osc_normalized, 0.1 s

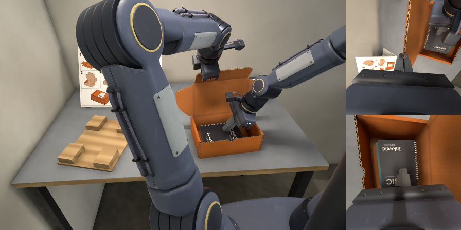R 462 -13 55, 25 43 -87, 96 1 28, 0. L 505 65 260, 58 -6 -81, -81 -1 -58, 2. Base. Camera -176 226 596, 82 -5 -58, -10 -99 -6

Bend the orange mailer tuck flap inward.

[0.000, 0.000, 0.000, 0.000, 0.000, 0.000, 0.99, -0.012, 0.005, -0.011, -0.003, -0.101, 0.000, 1.00, 0.000, 0.000, 0.000]
